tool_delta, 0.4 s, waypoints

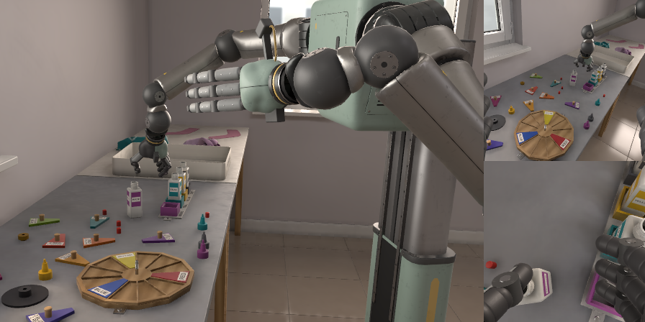R -295 425 1642, -22 80 56, 93 0 36, 55, tips 0 -38 145, 23 36 147, 0 35 146, -23 35 146. L -10 78 842, -50 16 85, 86 -4 51, 126, tips 0 76 145, 23 -74 147, 0 -74 147, -23 -74 147. Base. Camera 585, 1 23 97, 100 -4 0

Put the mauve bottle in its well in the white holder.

R450451481506500492501t500499500i500500500m500500500r500500500 L500500499500500500500 B500500500
